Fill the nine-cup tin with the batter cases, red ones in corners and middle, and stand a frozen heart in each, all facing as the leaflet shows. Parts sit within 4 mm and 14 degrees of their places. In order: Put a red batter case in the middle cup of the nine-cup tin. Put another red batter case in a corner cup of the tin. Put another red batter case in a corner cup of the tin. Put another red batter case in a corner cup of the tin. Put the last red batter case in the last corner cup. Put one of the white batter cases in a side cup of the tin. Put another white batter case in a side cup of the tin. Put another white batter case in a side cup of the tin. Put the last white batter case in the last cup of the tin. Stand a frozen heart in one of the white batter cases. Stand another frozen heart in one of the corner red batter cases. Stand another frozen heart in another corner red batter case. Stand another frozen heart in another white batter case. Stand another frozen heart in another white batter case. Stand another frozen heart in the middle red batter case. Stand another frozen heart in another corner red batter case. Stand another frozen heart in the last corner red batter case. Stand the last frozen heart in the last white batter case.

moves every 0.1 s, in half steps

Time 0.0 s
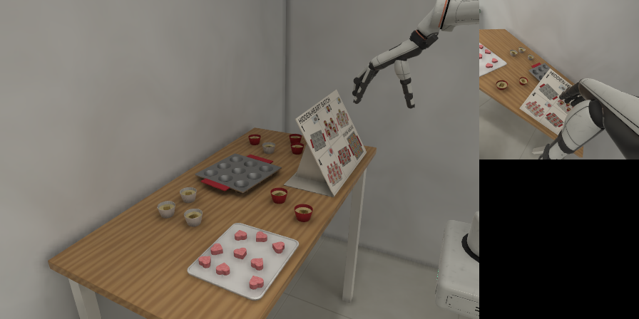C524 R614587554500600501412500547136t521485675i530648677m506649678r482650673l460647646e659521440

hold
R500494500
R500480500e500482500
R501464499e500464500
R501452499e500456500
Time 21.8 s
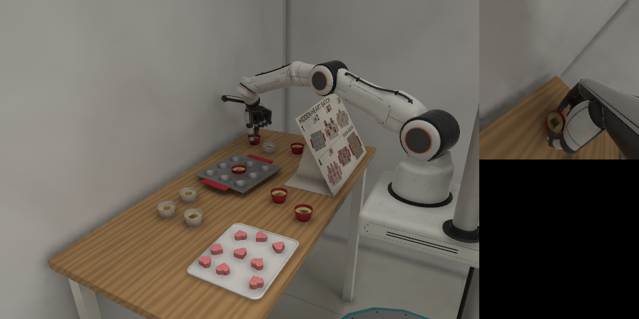C524 R510658669500600500530500595033t521528676i521603678m509562602r486557591l470556582e570569559

R501482499t501506499m500500495r500500496l501501496
R500466492m500500495r500500496l500501497
R487458464500502500500m500500496r500501496l500501497
R473460432500504500500m500501496r500501497l500501497
R462468405
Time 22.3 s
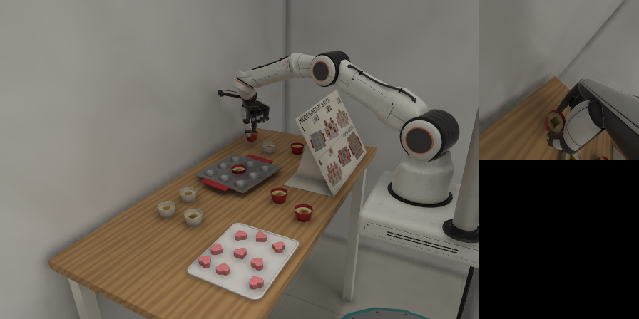C524 R507651662500600500531500595033t521528676i521603678m509562596r486558585l469558577e570561554

R461478392t500505500r500501498
R459486385499498499500
R462486385499494499500
R464484382499490499500
R467484388499488499500
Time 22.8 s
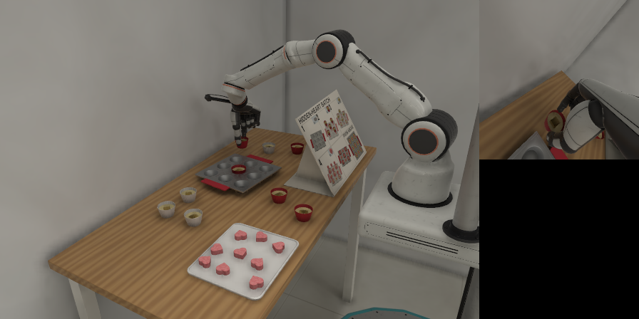C524 R495646629500600501526499597033t521528677i521603678m509563594r486559584l469558576e568544539

R474488399499486499500
R478492414496486499500
R486496441496490499500
R492500465497492500500
R498502482
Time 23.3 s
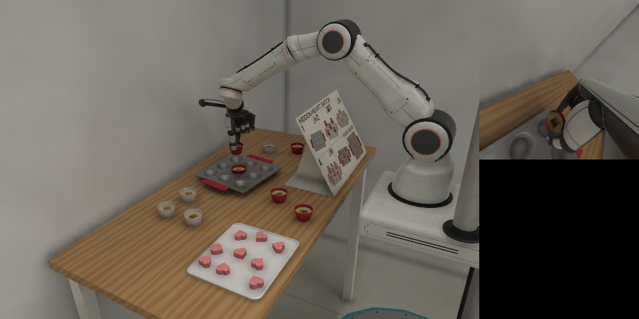C524 R491645612500600501516499599033t521528677i521603678m509563594r486559584l469558576e570536529

hold
R501498499
hold
hold
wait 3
R504498501
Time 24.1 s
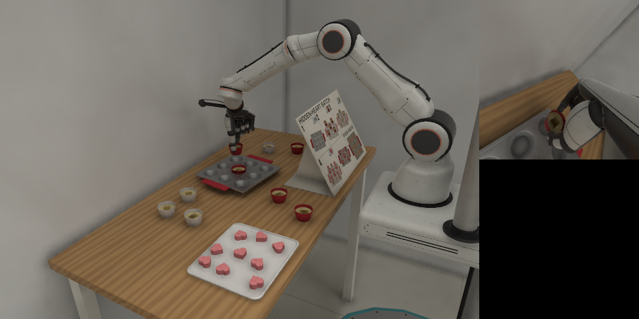C524 R490645612500600500516500599033t521528677i521603678m509563594r486559584l469558576e570536529

hold
hold
hold
R503516500
R503534503
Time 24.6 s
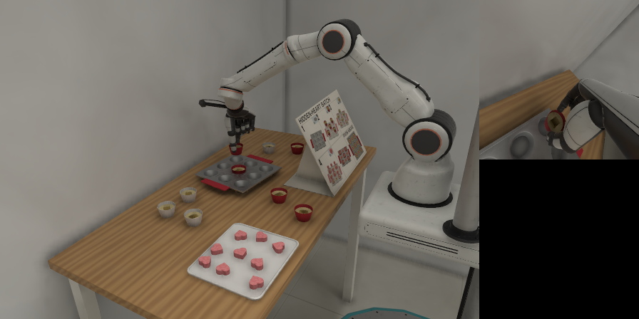C524 R491645612500600500516500599033t521528677i521603678m509563594r486559584l469558576e569536529

R503542503
R501536501
R503526500
R503518500
R501510499
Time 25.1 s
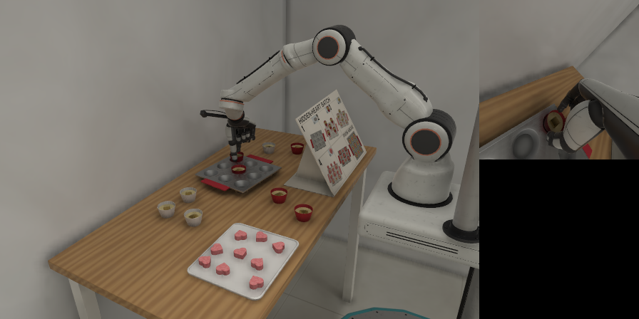C524 R491655613500600500517500599033t521528677i521603678m509563594r486559584l469558576e567540531

R501504499
hold
R503500500
hold
hold
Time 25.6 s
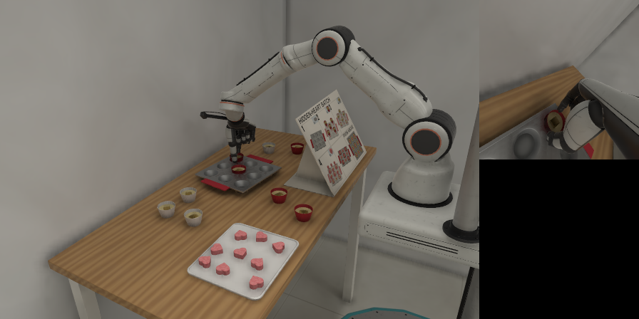C524 R491656613500600500516500599033t521528677i521602678m509563594r486559584l469558576e567540531

Rt499504499i501496499
R503500500t500501500i500499500
Rt500499500i500501500
R503496500t500499500i499502500
R503480500t500498500i500502500
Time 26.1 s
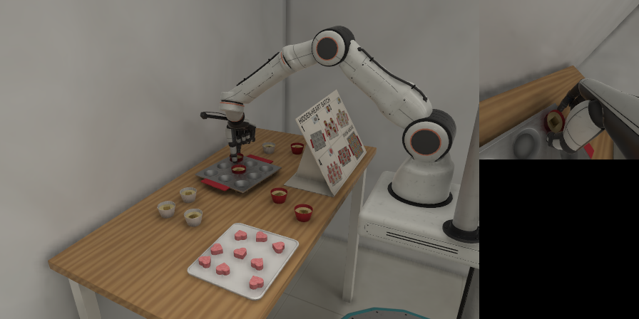C524 R491657613500600500516500599035t521527677i521603678m509563594r486559584l469558576e567540531

R509464503501500499500t500498500i500503500
R540460515500504494500t500495500i500506500m500500502r500500502l500499501
R579468532497508489500t500491500i500511500m500499506r500498504l501498504
R608482545495510485500m500499508r500497505l501498504
R621492552497510483500m500500507r500498504l501498504
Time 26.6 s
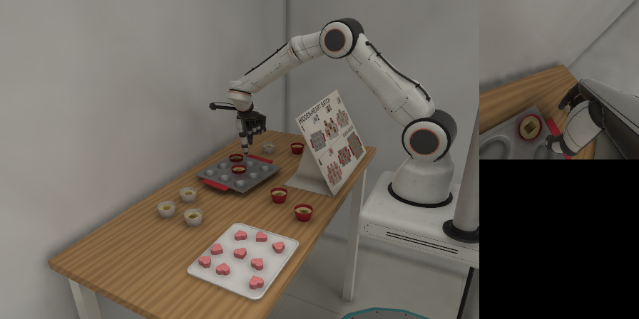C524 R507649619507600498521500598049t521518677i521615678m509562600r486557588l470556579e573535533

R622498553497510483500m500500504r500500503l500500502
R625498553495510482500m500500502r500500503l500500503
R624496552495510482500m500500501
R621494549495510482500m500500501r500500502l500500503
R609494544497510483500r499501502
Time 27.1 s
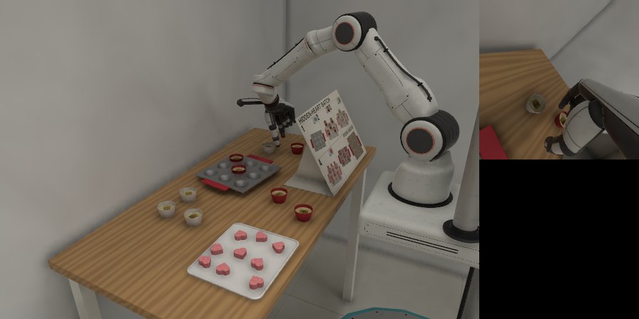C524 R537648632520598493529501596052t521516677i521616678m509562605r486556592l470555583e583532540

R589494536497506486500
R562496525500504489500r500501501
R536498514501504493500
R517498505
R507498501500500497500
